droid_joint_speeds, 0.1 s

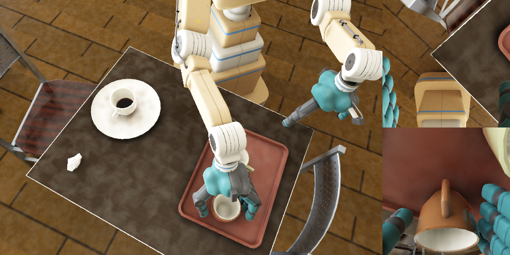R joints 56 31 49 -156 78 96, 793 -427 806, 44 -7 -90, 18 98 1, 102, tips 0 -65 180, 43 63 184, 14 63 184, -14 63 184, -43 63 184. L joints 70 -10 53 7 -117 119, 627 -37 859, -4 0 -100, 0 -100 0, 156, tips 0 97 180, 43 -93 183, 14 -93 183, -14 -93 183, -43 -93 183. Torso joints 401. Camera 880 -610 1656, -38 19 -90, 36 93 5

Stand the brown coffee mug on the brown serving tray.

[0.00, 0.00, 0.00, 0.00, 0.00, 0.00, 0.33, 0.000, 0.000, 0.000, 0.000, 0.000, 0.000, 0.000, 0.000, 0.000, 0.000, 0.000, 0.000, 0.000, 0.000, 0.000, 0.00, 0.00, 0.00, 0.00, 0.00, 0.00, 0.00, 0.000, 0.000, 0.000, 0.000, 0.000, 0.000, 0.000, 0.000, 0.000, 0.000, 0.000, 0.000, 0.000, 0.000, 0.000, 0.000]
